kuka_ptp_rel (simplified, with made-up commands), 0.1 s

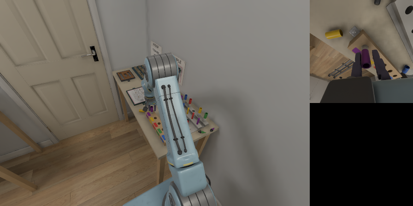R joints 8 41 -6 97 -7 48 2, 589 -109 52, 0 0 -100, -50 -86 0, 24. Torso joints 492. Camera 15 147 664, 67 -34 -66, -45 -89 0

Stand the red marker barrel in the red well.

PTP_REL {A1 -0.17, A2 -0.54, A3 -0.10, A4 -0.21, A5 -0.30, A6 0.88, A7 -0.11}
GRIP(32.0)
